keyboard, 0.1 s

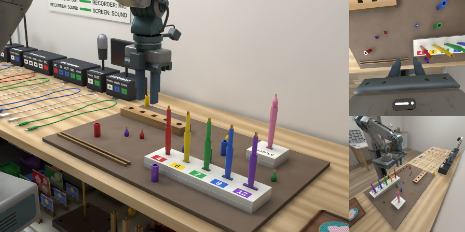R -56 307 961, 0 100 0, 77 0 -64, 34. Camera 1281, 1 35 94, 100 -3 0

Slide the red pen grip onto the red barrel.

> a15 f11 w13
